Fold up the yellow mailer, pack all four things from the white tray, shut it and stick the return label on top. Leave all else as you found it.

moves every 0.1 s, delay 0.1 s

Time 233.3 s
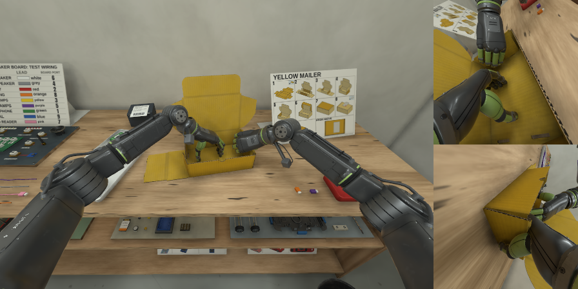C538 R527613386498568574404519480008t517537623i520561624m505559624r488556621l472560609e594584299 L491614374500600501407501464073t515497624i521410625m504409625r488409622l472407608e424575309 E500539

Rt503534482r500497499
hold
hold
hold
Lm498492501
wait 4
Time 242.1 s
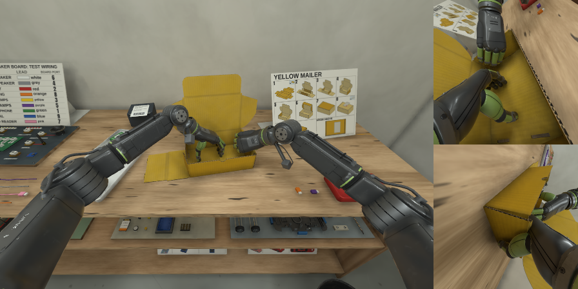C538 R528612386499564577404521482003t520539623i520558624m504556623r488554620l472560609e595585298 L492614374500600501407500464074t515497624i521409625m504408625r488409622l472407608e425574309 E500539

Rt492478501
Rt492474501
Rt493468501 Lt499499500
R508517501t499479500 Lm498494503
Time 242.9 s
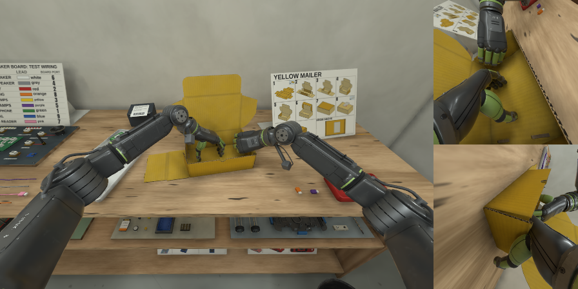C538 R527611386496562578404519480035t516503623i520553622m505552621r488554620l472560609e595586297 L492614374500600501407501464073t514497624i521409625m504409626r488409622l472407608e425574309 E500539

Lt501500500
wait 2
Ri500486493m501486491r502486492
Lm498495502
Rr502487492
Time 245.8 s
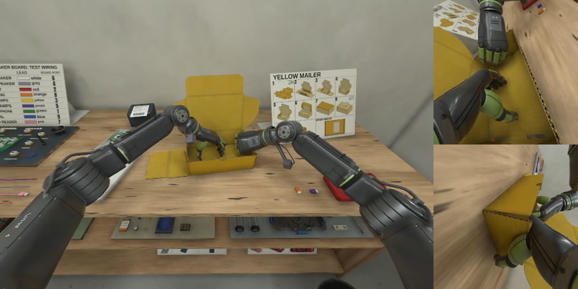C538 R526613385491568573404513476022t517506623i520544618m505542615r490539610l472560609e594586298 L492614375500600501407500464075t515498625i521409625m503407625r488409622l472407608e425574310 E500539

hold
Lt500498499
Lm501514500
Rt499492500i500495495m500499496r500502503 Lm500511500
Rt498485501i500494495r499504505 Lm500510501
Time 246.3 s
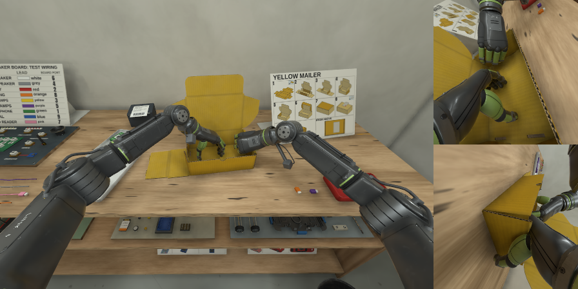C538 R526613385491568573404513476022t517506623i520544618m505542615r490539610l472560609e594586298 L492614375500600501407500464071t515497624i521409625m505413625r488409622l472407608e425574310 E500539

Rt497484500i500493494m500499496r499505506 Lm500509501
Rt496485498i502489492m500496494r499505504
Rt496485495i501487491m501493493r500501500 L496516500i500501500m500508501
Rt496487495m501490492r500498497 Lm500507501
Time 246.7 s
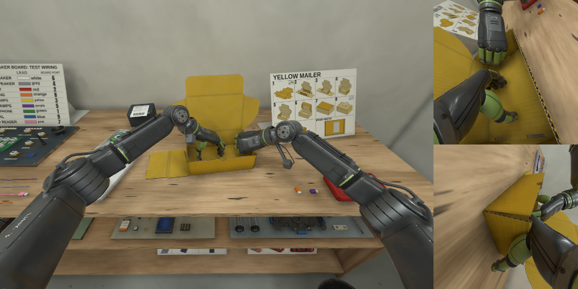C538 R527613385493569572403513478044t513486622i520545617m505545612r489545616l472560609e594586298 L492614375500600501407500464071t515497624i521409625m505413625r488409622l472407608e425575310 E500539

Rt495492496i500487491m502490494r501496496 Lm499506501
Rt495500498i499487490m502491495 Lm499506502
Lt500499501m499505502
Lm499504502
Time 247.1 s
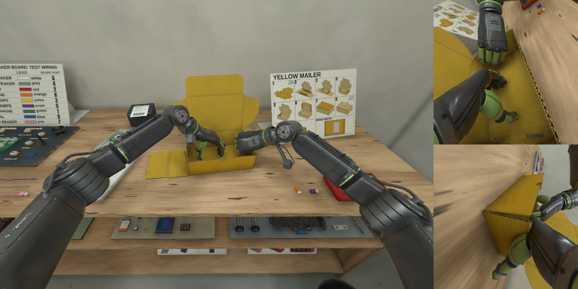C538 R526613385491569572404513477049t507479619i520544616m505543612r490541613l472560609e594586298 L492614375500600501407500464071t514497624i521409625m504412625r488409622l472407608e425575310 E500539

Lt501499501
Lt501500500m500503502
hold
R510528503506502500500 Lt501501500m500502502
R509526503505502505500 Lt501501500
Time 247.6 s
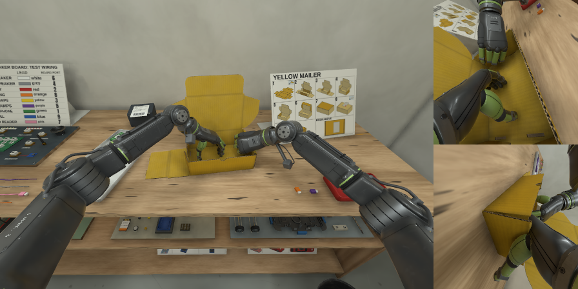C538 R526613385491569572404512476050t506478617i521544616m505542612r490541613l472560609e594586298 L492614375500600501407500464070t515496625i521410625m504412625r488409622l472407608e425574310 E500539

R508524503503502511500 Lm499501502
R508522503503502514500
R508520503503501516500i500499499m500501500 Lt501502500m499500502
R509519503503501517500t501501501i500500501e505523483 Lm499500502
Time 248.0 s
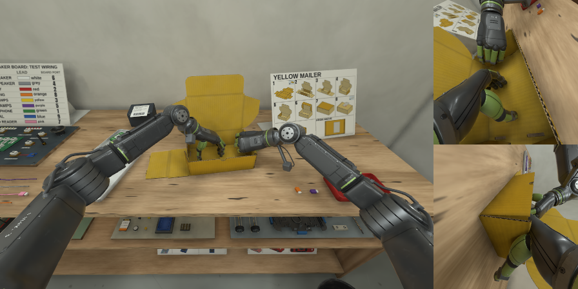C538 R526613385483570569402497479046t506479617i520539613m506540611r490540612l472560609e594588297 L492614374500600501407500464070t515496625i521410625m504411625r488409622l472407608e425574310 E500539

R509518503503500517500t502502501i500501502m499504502e504523483 Lm499500502
R509518503504498513500i500501502 Lt501503499m499499502
Rt503502501i500500501m500500501
Rt502501502i500500499m500499500 Lt501503499
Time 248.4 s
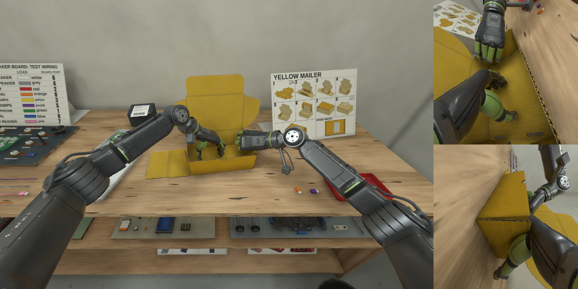C538 R525612385476567570403484482046t508481618i520540615m505543612r490541612l472560609e596591295 L492614374500600501407500464072t516497624i521410625m504410625r488409622l472407608e426574310 E500539

Rt502501502 Lt500501500m498499502
Rt502502501 Lt499499500i500499500
Rt502502501r500499500
R509520501 Lt499492500i500507500m499506501r500505500l500505501
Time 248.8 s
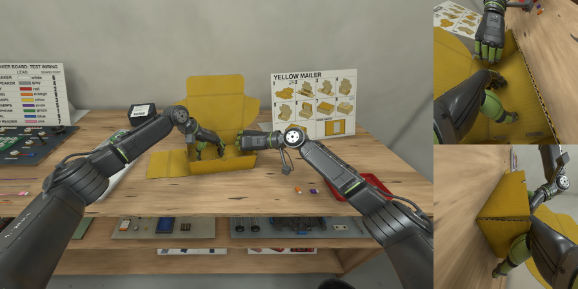C538 R525612385476567571403485482044t510482620i520540614m505542612r490541613l472560609e596591295 L492614374500600501407501464073t515498624i521409625m504410625r488409622l472407608e425575310 E500539

R508510501t500499500 L498511501t500486501i500512500m500512501r500511500l500511501
R506499500t500497499i500501500m500501500r500501500l500501500 L499504500i500513500r500511500l500507501
R503486500t499496498i500503501m500503501r500503500l500504500 L498495500t501484499i500507500m500506500r500504500l500503500
R501474499t499495498i500505501m500505501r500504500l500506500 L496484499t502471494i500513499m500511499r500503500l500503500
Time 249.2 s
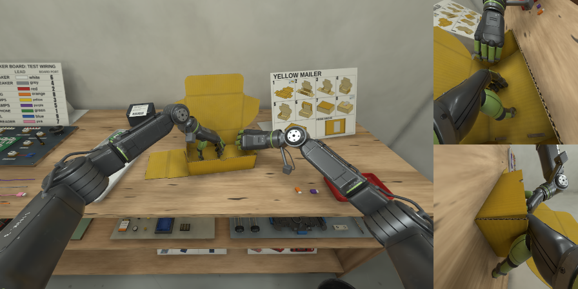C539 R525610383474568569403482482047t511480619i520541614m505543613r490543614l472561609e596590292 L491613373498600499407497464049t516484625i521421625m504418626r488419622l472416609e424573307 E500539

R497467495501498503500t501501501i500525509m500524508r500524505l500516501 L496465496t503461487i500520496m500512497r500503500
R498468493497499500500t503507503i501534511m500539511r499538508l500526500 L495452493t502474492i500517497m500512498l500503500
R500473495491501496500t504511504i501536508m499532509l499522500 L491452492501498500500t498522505i500491501m500498501
R501478497486502494500t503513504i501526503m499522505r499519503l501512498 L487460492501495500500e486480498
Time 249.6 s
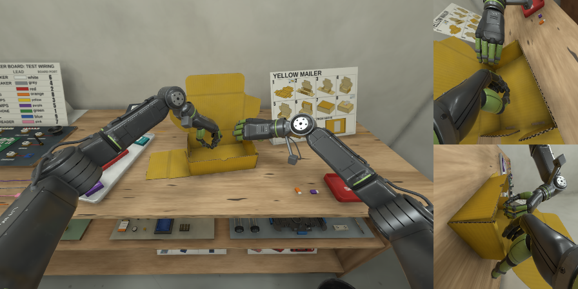C538 R525598382473569567404480481074t512482621i520569624m505572623r489572621l472583610e597587293 L489598371497600499407496463002t518451615i521439622m504430623r488422622l472419609e423567308 E500539

R501480497484502494500t502512503i500515501m499512502r499513500l501505498 L480476492501490500500e476488492
R500481497484503493500t501511502i500507500m500508501r499509500l501503499 L473492490502485499500
R496483496484503493500t500510501i500503500r499507500 L469501489503482499500
R491487495484504494500t500507500 L468503489504482499500
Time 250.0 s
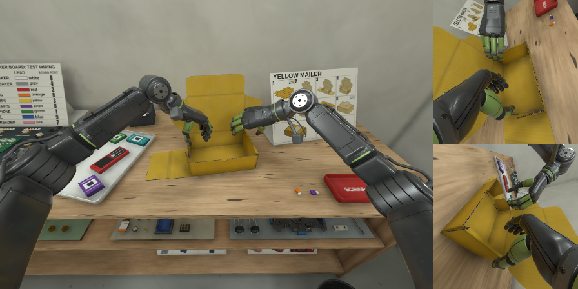C539 R526591380483586549401487489077t515498625i521589626m504589626r488589622l473590609e593575300 L480591367497600501415498447046t515483625i521422625m504422625r488422622l472419609e412563305 E500539

R485492494484505496500m500501500r500501500 L469503490504482499500
R479497493483505497500 L469503489504481499500
R477500494483505497500 L469502489504481499500
R476502495483505497500 L469503489503482500500
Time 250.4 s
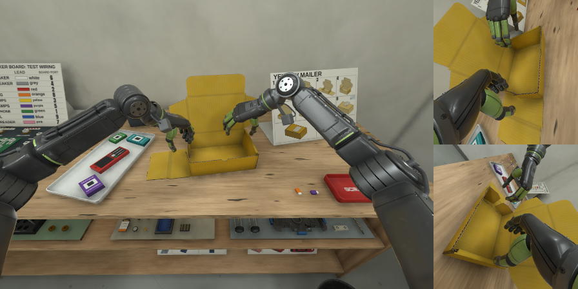C539 R519589377492596526400492499072t515503625i521590626m504590626r488591622l473592608e584567306 L466592363498600507434504425046t515484625i521422625m504422625r488422622l472419609e397565296 E500539

R476502494483505497500 L470504489503482500500
R478502494485504497500 L470504490503481499500e479498480
R487500496491503498500e481490505 L471504490503481499500e481499480
L473503490503482499500
